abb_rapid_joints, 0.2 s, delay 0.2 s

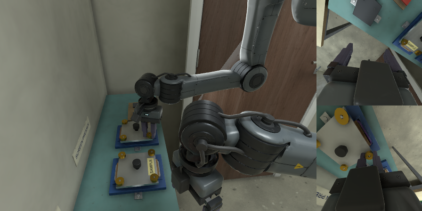R joints -11 -1 14 103 29 -93 88, 339 -367 55, 0 0 -100, -75 66 0, 23. L joints 8 -7 -38 92 -3 -103 42, 390 -41 129, 0 0 -100, 0 -100 0, 94. Torso joints 574. Base. Camera 557 123 517, -40 -75 -53, -88 47 -1
T_ROB_R: MoveAbsJ [-10.9,-1.3,13.8,103.5,29.5,-93.0,88.3], vmax, fine, tool0;
T_ROB_R: g_MoveTo 23.0;
T_ROB_L: MoveAbsJ [8.0,-7.2,-37.9,91.8,-3.2,-102.6,41.6], vmax, fine, tool0;
T_ROB_L: g_MoveTo 94.0;
Set_torso [574.2];
Set_base [0.0,0.0,0.0];

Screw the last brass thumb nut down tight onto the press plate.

T_ROB_R: MoveAbsJ [-8.9,1.6,8.6,101.0,51.1,-93.8,118.7], vmax, fine, tool0;
T_ROB_R: g_MoveTo 0.4;
Set_base [-0.2,-0.1,0.0];
